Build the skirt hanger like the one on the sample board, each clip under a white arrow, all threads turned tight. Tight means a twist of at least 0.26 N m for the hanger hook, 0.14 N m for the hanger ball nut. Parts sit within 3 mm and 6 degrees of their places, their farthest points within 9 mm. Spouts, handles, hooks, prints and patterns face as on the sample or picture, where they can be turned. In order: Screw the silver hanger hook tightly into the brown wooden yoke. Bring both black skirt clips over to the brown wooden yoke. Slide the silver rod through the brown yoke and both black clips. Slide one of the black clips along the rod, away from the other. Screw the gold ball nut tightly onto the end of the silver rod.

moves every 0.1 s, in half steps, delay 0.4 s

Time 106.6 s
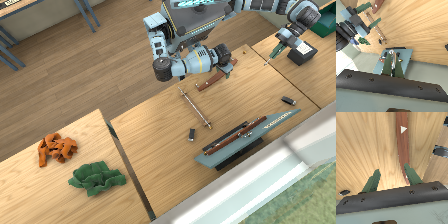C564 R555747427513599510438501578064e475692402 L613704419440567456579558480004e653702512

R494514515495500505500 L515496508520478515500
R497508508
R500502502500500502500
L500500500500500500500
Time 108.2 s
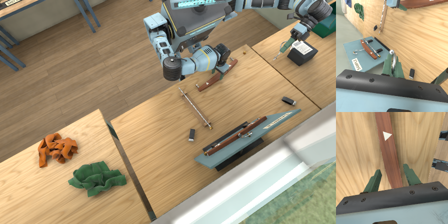C564 R551765435499600499437500578059e483696403 L623702424440567456554574539004e655700517

hold
hold
R500500500500500500460
R500500500500500500460
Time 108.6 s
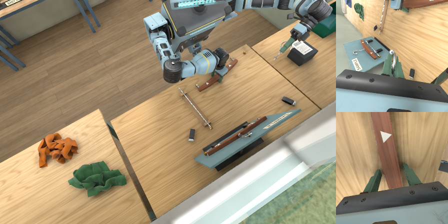C564 R550770435500600500438500578059e483699402 L623702424440567456554574539004e655700517

R500500500500500500460
R500500500500500500490
R500500500500500500490
R500500500500500500490
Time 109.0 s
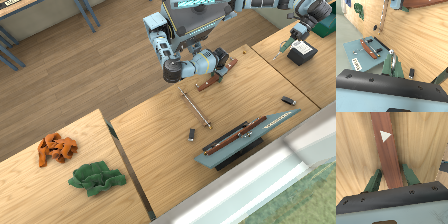C564 R550770435500600500438500578043e483699402 L623702424440567456554574539004e655700517

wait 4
R500496500 L500494500e499504496
R500482500e496508499 L498478500e496512485
R500462500498500500500e492506499 L498462502e491510477
R502446498e492496503 L500446502498500500500e488498474
R500442500e491488505 L500444502e486488472
R502446500e493480507 L500448500e485480478
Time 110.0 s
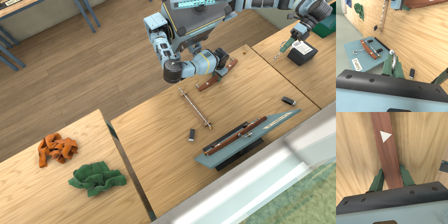C564 R550770435500600499438500578041e483700402 L623701424440567456554574539004e654701515

R500452500e493478509 L500454500e484476482
R500458500e493480509 L500458500e484476484
R500468502e492486511 L500468498e482482485
R500486502502500500500e494498511 L501490496502500500500e482496487
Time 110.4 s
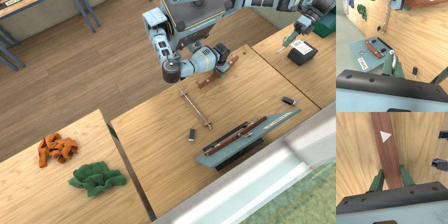C564 R550758435500600498438501578041e481697403 L622689424440566456554575538004e652699510

R500498502e497508508 L501504496e487506490
R500504502 Le495510493
hold
hold
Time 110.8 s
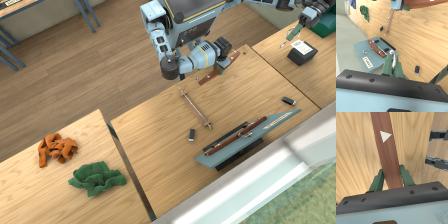C564 R550750435500600499438501578041e480694406 L622681424440566456554575538004e648695507

hold
R503492494503492496500 L490500501
R506484485505482491500 L476504499
R508470473508466485500 L454510495
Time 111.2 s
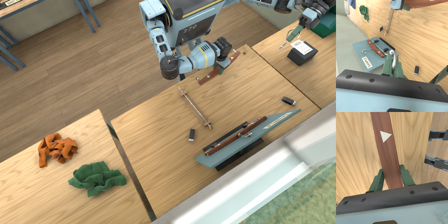C564 R550751435500600499438500578041e480695406 L623682424440567456554574539004e647696506

R513458464509452477500 L434514493
R517448452508438471500 L416518492
R520442446509430465500 L404520490
R520438444506428460500 L398522491
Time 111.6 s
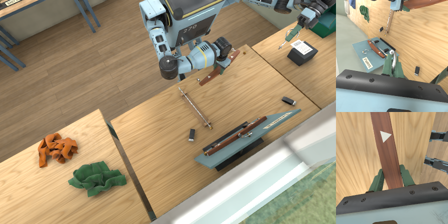C564 R551749433504600502430501572041e476695405 L619683423440567456554574539004e647698506

R520436444502430458500 L398522491
R520436444496430455500 L400522490
R520436444495432453500 L407522489
R518438444491436452500 L419522488500498500500e482508473
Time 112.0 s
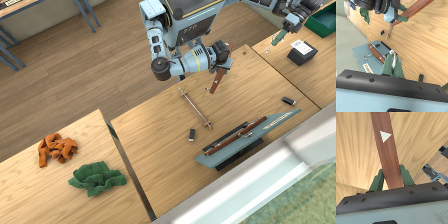C564 R555737423522596515407516533041e466695403 L601687422440567456554574539004e644703502

R518440448489442452500 L433522488
R516450458490452458500 L455520490
R513460467491464466500 L471518490
R507478483495480481500 L485514492
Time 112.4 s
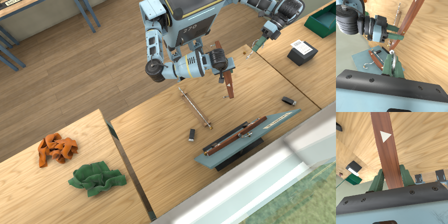C564 R559724411542586530413548485041e462697403 L580692419440567456554574539004e640706496

L493508495
hold
hold
L500500500
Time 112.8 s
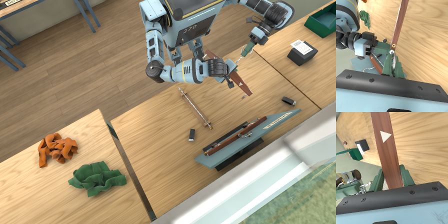C564 R562714402554575539439567457041e464699404 L571697417441567456554574540004e637708493

hold
hold
R500498500 L498500500
L494502501
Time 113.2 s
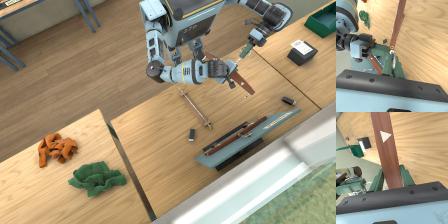C564 R562714402554574540440567456041e464699404 L570697416441567456554574540004e637708492

L492504501
L490506501498498500500
L490506499
L492504499
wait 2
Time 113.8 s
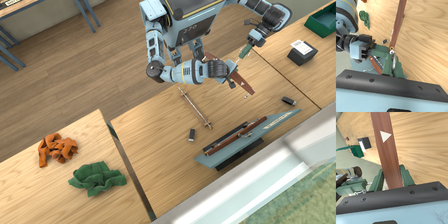C564 R562714402554574540440567456041e464699404 L569698416441567456554574540004e637708492

hold
L500500500
L500502500
L498504498
